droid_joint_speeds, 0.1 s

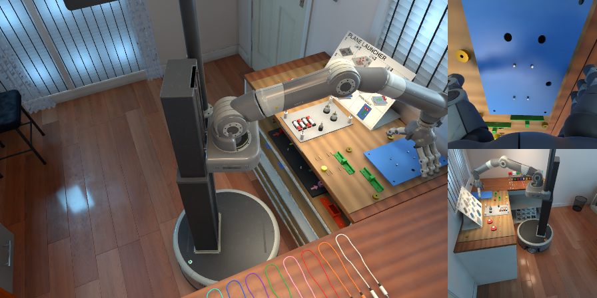R joints -6 65 -6 52 -15 75 48, 796 47 854, 0 -1 -100, 39 -92 1, 152, tips 0 -120 155, 30 117 161, 0 118 160, -30 117 161. Torso joints 757. Base. Camera 85 -848 1955, -5 65 -76, 100 1 -5

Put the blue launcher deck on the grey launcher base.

[0.05, 0.14, 0.03, -0.09, 0.03, 0.02, -0.05, 0.00, 0.000, 0.000, 0.000, 0.000, 0.000, 0.000, 0.000, 0.000, 0.000, 0.000, 0.000, 0.000, 0.000, 0.000, 0.000, 0.00]
